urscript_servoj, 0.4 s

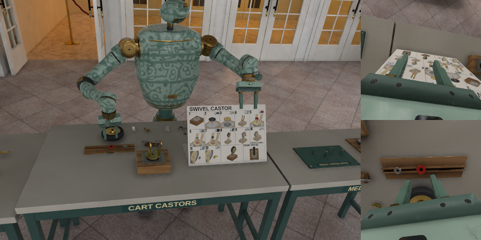R joints 10 54 -14 111 97 -123 -116, 359 -388 81, -2 -1 -100, 7 -100 1, 46. L joints 61 40 -37 101 93 -118 -113, 569 260 300, 49 -10 -87, -19 -98 0, 60. Torso joints 420. Base. Camera 1600 -437 902, -82 28 -50, 29 95 6
servoj([0.1827, 0.9432, -0.2463, 1.9454, 1.7014, -2.1468, -2.0198]) # right
rq_move(149) # right
servoj([1.0635, 0.7019, -0.6429, 1.7673, 1.6163, -2.0616, -1.9774]) # left
rq_move(115) # left
set_torso([0.420])
set_base([0.000, 0.000, 0.0000])

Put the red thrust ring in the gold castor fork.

servoj([0.1722, 0.9177, -0.2468, 1.9127, 1.6585, -2.1247, -2.0590]) # right
rq_move(158) # right
